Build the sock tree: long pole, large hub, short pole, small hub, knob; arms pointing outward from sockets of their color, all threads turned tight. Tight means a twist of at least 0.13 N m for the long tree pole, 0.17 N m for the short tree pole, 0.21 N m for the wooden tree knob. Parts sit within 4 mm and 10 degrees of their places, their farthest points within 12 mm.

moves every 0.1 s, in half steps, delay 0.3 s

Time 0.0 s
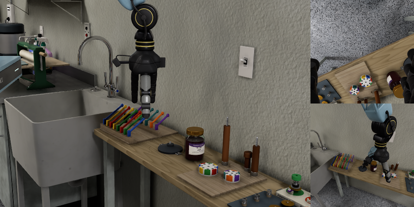C514 R491582578500600501494499600152t500408676i530590678m500590678r470590678e414427582

hold
Ri500503499r500503499
Ri500513494r500513494
Ri500520490r500520490
Ri500528482r500528482
Ri500522485r500522485
Ri500515489r500515489
Ri500508494r500508494
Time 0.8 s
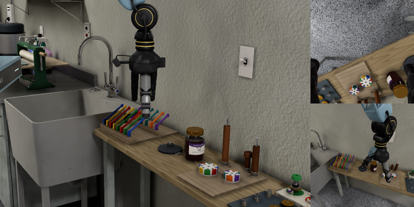C514 R491582578500600501494499600152t500408676i530605672m500590678r470605672e414427582

hold
hold
R511498504t500504500m500497500
R531498509t500507500m500493500
R555496518t500510500m500490500
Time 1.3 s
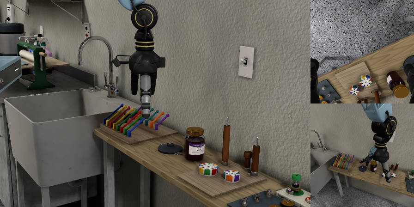C514 R491582578500600501494499600152t500407676i530624657m500590678r470624657e414427582

R577492527t500511500m500489500
R589490531501492498500t500510499m500490499
R592490534499480497500t500508499m500489499
R592492532500468496500t500507499m500489499
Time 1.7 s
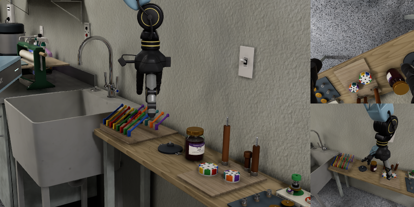C514 R497582580500600501494499600146t500414676i530624658m500583679r470624658e418429583

R592492534500460496500t500506500m500489500
R592492534502458494500t500507500m500489500
R592494534502456494500t500507500m500489500
R592498534502456494500t500508500m500489500
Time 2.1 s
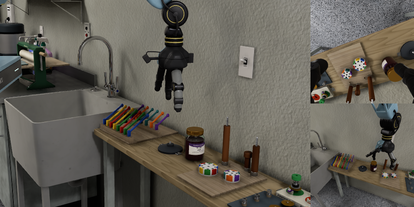C514 R516580587501600501480500598122t500425676i530624658m500569678r470624658e427437584

R592502534502458494500t500509500m500488500
R588508533502468494500t500509500m500488500
R582514531502478494500t500509500m500488500
R567516525501486496500t500509500m500488500
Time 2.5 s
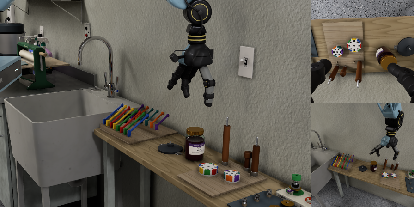C514 R536578595503600502449499586102t500432676i530624658m500557678r470624658e438448582

R545516517t500509500m500488500
R524510511t500509500m500488500
R509504505t500509500m500490500
Rt500510500m500495500
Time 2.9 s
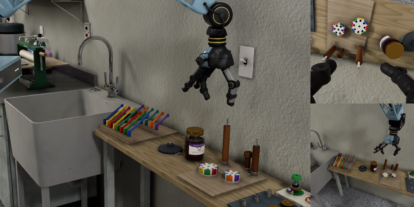C514 R554581601504600505434499575079t500441676i530624658m500543678r470624658e448462583

Rt500512500m500497500
Rt500512500
Rt500512500
Rt500501500m500498500
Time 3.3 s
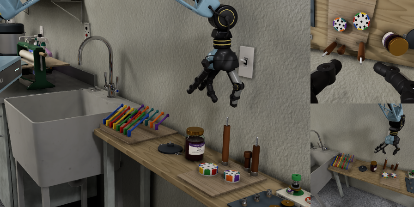C514 R557582603505600505433500575057t500451676i530624658m500531678r470624658e450465584

Rt500508498i500499501m500485496r500499501
Rt500502500i500501499m500500501r500501499
Rt500505500m500503501
R504508501t500501500m500504501
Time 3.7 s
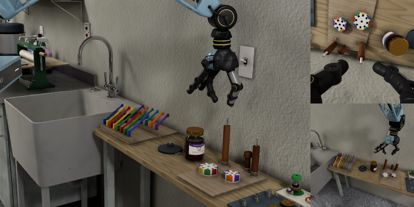C514 R557582603505600505434500575044t500463676i530624658m500530678r470624658e450465583

R512522507t500503500i500502498m500504500r500502498
R519538513e522532517
R523546519
R519542522
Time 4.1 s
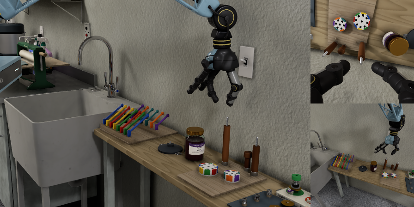C514 R557583603505600505434500575039t500466676i530623659m500528678r470623659e450465584

R515534518
R509520510
hold
hold
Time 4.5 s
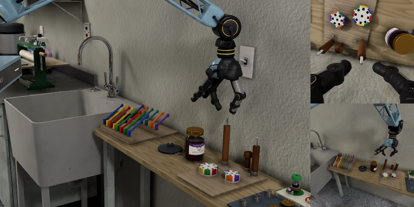C514 R562591606505600505434500575039t500468676i530623659m500530678r470623659e455473587

hold
hold
R501520503
R500542504
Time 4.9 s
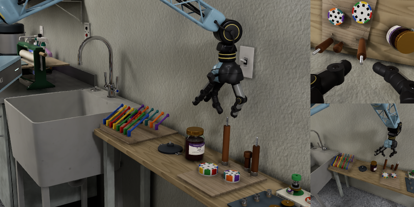C514 R563594608505600505434500575039t500468676i530623659m500530678r470623659e457475588

R502556505
R503554503
R502546501
R502540501
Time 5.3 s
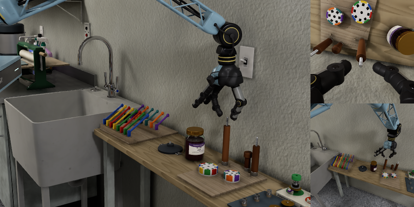C514 R563598608505600505434500575039t500468676i530623659m500530678r470623659e458478588

R502522501
hold
hold
hold
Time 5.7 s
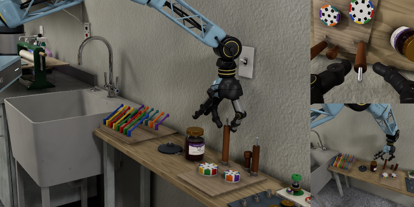C514 R564609609505600505434500575039t500468676i530623659m500530678r470623659e460484588

hold
R500502500t500503500i500502498m500497500r500502498
R501504498t500504500m500496500
R501504498t500504500
Rt500504500m500496500
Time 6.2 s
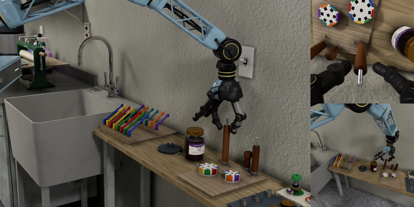C514 R564610609505600505434500575039t500468676i530623659m500530678r470623659e461485588

Rt500504500m500496500
Rt500504500m500496500
Rt500504500m500496500
R500498500t500504500m500496500
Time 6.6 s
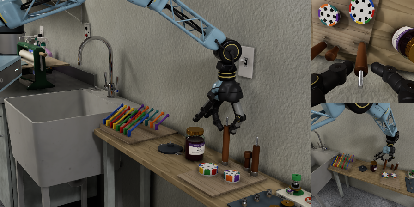C514 R564610608505600505434500575030t500472676i530622660m500525678r470622660e461485588

R500484500t500504500m500496500
R499466502t500499500m500499500
R492446505500494500500t500506498i500501499m500490496r500501499
R481436510500486500500t500513495i500497502m500479491r500497502
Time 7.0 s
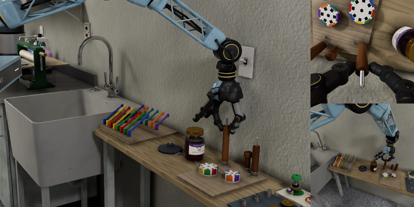C514 R564610608505600505434500575022t500476676i530622660m500522678r470622660e461485588

R471424519500472500500t500519492i500494505m500473487r500494505
R462418528500458500500i500492506m500475489r500492506
R452420537500450500500t500518493i500494504m500474489r500494504
R445428544499446502500i500495503r500495503
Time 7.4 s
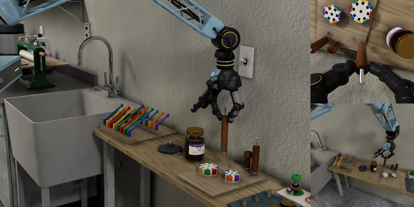C514 R561598610505600505428500570019t500477675i530618663m500519677r470618663e458478588

R440438552499444502500i500499501r500499501
R437450560499442502500i500502499r500502499
R432468562499444502500
R429486565501450503500
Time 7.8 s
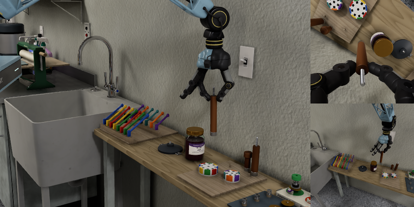C514 R550582619504600506407501538018t500478675i530605672m500519677r470605672e450463586

R431512566501458503500
R434532563502468501500
R440556557500482500500e499498525
R451568546e508508531
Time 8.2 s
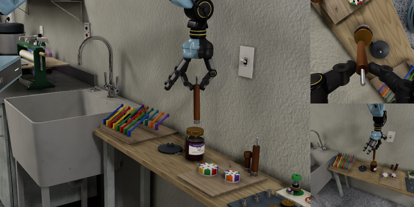C514 R536577632501600507400501499018t500478675i530608670m500519677r470608670e443454586

R464572533e515518523
R475566521e518522515
R485548511e514518509
R493526508502500501500e509512505
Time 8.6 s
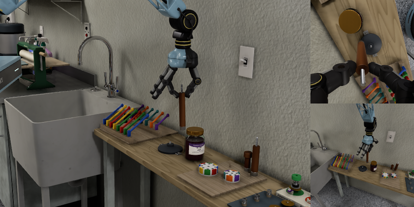C514 R524589644500600507401501488018t500478675i530608670m500519677r470608670e443453590

R497510503
hold
hold
hold
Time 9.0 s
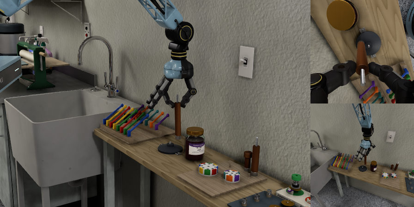C514 R521599646500600507401501488018t500478675i530608670m500519677r470608670e446457593

R483504511497500503500
R469508520496500505500
R470512523496498505500
R477514515
R489510507499500504500
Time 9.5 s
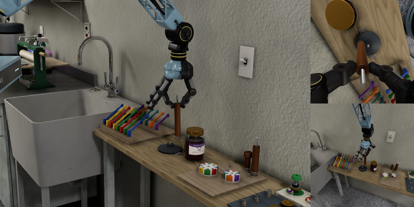C514 R520599647499600507401500488018t500478675i530608670m500519677r470608670e446457594

hold
R500498500
hold
hold
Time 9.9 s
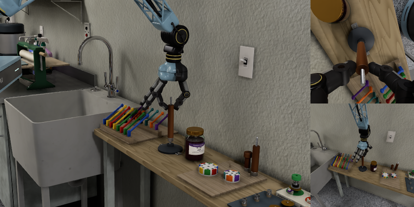C514 R515602650496600505401497487018t500478675i530608670m500519677r470608670e446457597

hold
R500502500
R498506499499500497500
R498508499
R500508500
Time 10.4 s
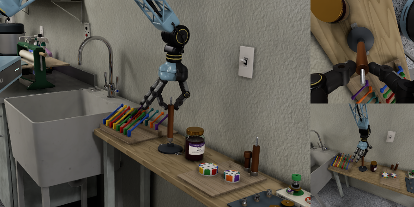C514 R515602650496600505401496487018t500478675i530608670m500519677r470608670e446457597

R500510500
R500510500
R497508503
R497514503
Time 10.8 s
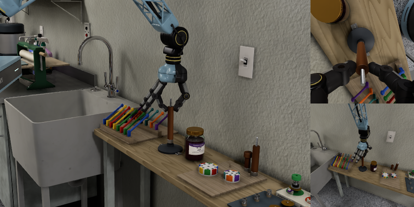C514 R515604650497600504401497487018t500478675i530608670m500519677r470608670e446458598

R499500502
hold
hold
hold
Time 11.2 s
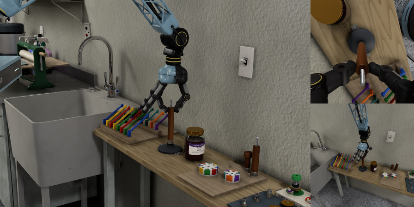C514 R515604649497600504401497488017t500478675i530608670m500519677r470608670e447458598

R499500504
hold
R496502505
R496504505
R496508505
R496512505
R496516505
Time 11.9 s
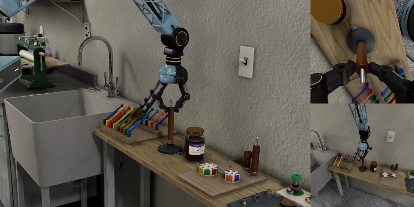C514 R515604649497600504401497488017t500478675i530608670m500519677r470608670e447458598

R496520505
R500500500500500500500
R499500502
R499502504
hold
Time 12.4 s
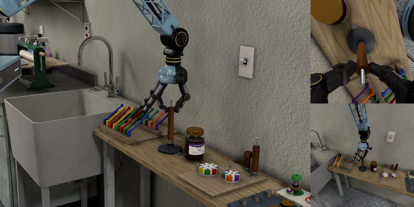C514 R515604649497600504401498488017t500478675i530608670m500519677r470608670e447459598

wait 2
R494502504
R492502504
R492502504
R492502504
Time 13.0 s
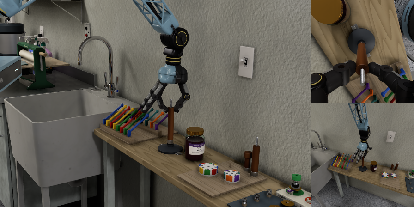C514 R515604649497600504401498488018t500478675i530608670m500519677r470608670e447458598

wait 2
R499502504
R504502506
hold
R502502505
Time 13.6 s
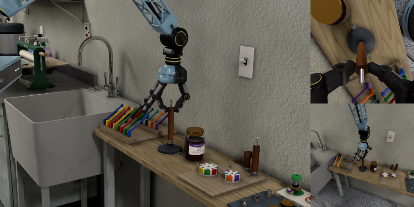C514 R515604649497600504401498488017t500477675i530608670m500518677r470608670e446458598

hold
hold
R499502504
R496502505
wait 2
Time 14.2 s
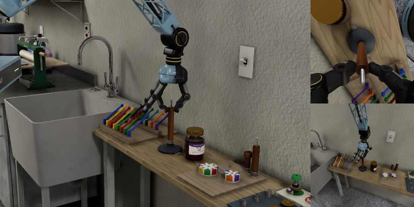C514 R515604650497600504401497488017t500478675i530608670m500519677r470608670e447458598

R499502504502540501500t500516494m500476490
R499502504502582501500t500514495m500479491
R499502504500600500500t500513495m500480492
R500502504500600500500m500481492
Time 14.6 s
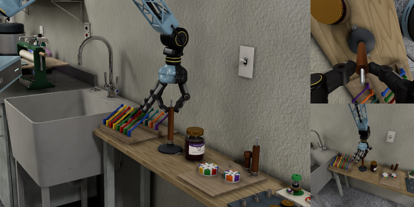C514 R515604649497600504400498491017t500478675i530608670m500519677r470608670e447458598

R500502504500600500500t500512496m500482493
R503502503499602502500e482488566
R503502503499604502500
R504502501497606501500m500483493
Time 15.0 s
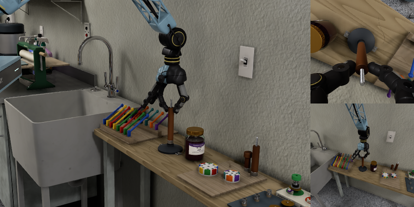C514 R515604650500600505419497559018t500478675i530608670m500519677r470608670e444455606

R504502500499606502500t500512496
R504502500500604500500
R503502499500604500500
R503502497500604500500
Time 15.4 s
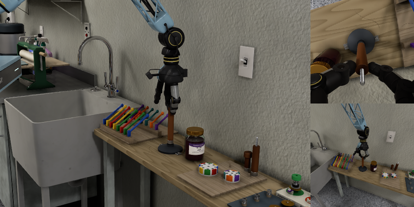C514 R515604650502600503483497599018t500478675i530608670m500519677r470608670e440452619

R504502495502606501500
R502502494502606501500
R502502494502604501500e482512559
R500502494500602500500
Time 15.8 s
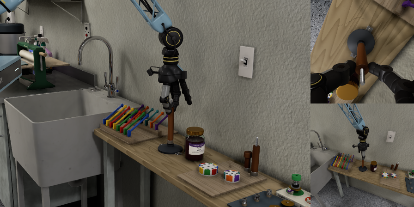C514 R515604650503600502557497582018t500478675i530608670m500519677r470608670e436452630

R498502493498602499500
R498502493499600497500
R498500493501600498500
R496500492500600500500
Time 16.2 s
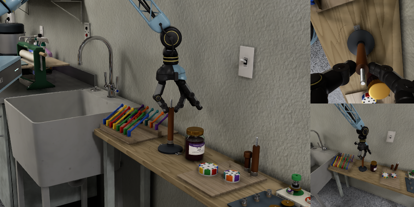C514 R515604650503600501598497520018t500478675i530608670m500519677r470608670e432454642

R496502492500598500500
R496500492498596499500
R494500493498596499500
R494500493498596499500e483530551
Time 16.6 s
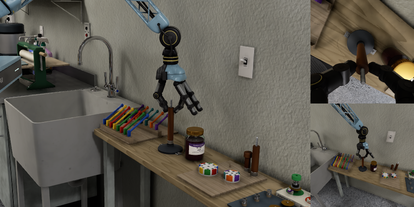C514 R515604650502600499586498449018t500478675i530608670m500519677r470608670e428458653

R494500493501596498500e484532549
R493500495501596498500e486530544
R493500495498594499500
R493500497498592499500
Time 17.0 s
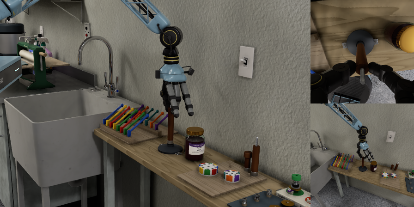C514 R515605650501600497532497405018t500478675i530608670m500519677r470608670e425463664

R493500497500592500500e485542546
R493500497500592500500
R494502500500592500500
R494502500500592500500
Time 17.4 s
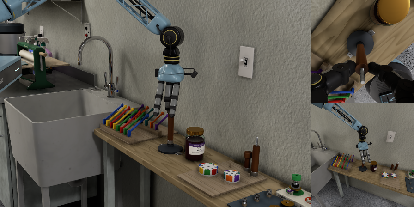C514 R515605650499600498464498407018t500477676i530608670m500519677r470608670e423470672

R496500500500592500500e494534528
R496500500500568500500m500485494
R496500500500532500500
R496500500499508502500
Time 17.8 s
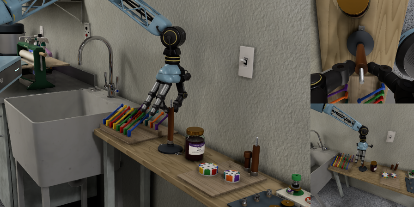C514 R515605650498600499413498450018t500477676i530608670m500518677r470608670e421477679

hold
R500498500500500500500
hold
hold
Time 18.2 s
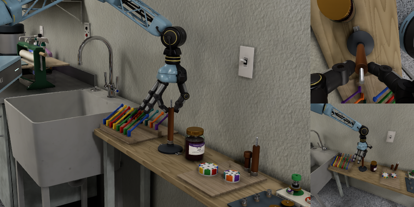C514 R515605650498600499404497471018t500477676i530608670m500518677r470608670e420481682

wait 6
R498500499500504500500t500508497m500490496
R496502500499506502500t500502499m500497499
R494502500499506502500t500499500m500501500
R496502500500504500500
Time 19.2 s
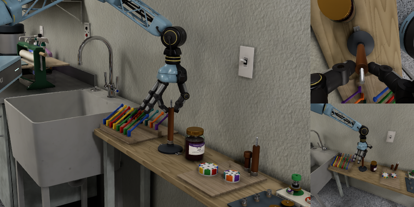C514 R515605650498600499404498471018t500477676i530608670m500519677r470608670e420481682

R498502499500500500500t500500499m500501500
R498502499500490500500t500500499m500502500
R501502498501460498500t500498500m500503500
R501500498503428499500t500498500m500503500
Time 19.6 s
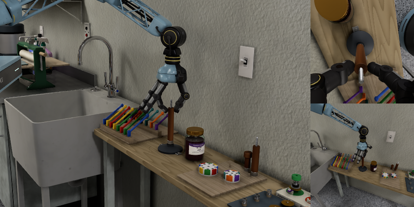C514 R515605650498600499403498475022t500474676i530608670m500519677r470608670e420481682

R501498496502412501500t500498500e520444446
R503498497502410501500t500499500e526430424
R504496500502408501500i500508494m500502500r500508494
R502498501502408501500i500507495r500507495
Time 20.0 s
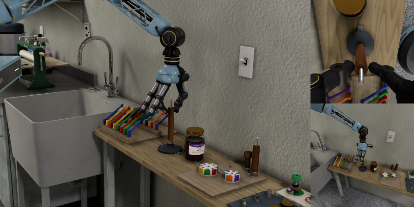C514 R515605650499600499419499441026t500473675i530608670m500522677r470608670e421477680

R500500504502408501500i500507494m500502500r500507494
R502500501502408501500i500508493r500508493
R501498498500406500500i500505496r500505496
R500498500500404500500
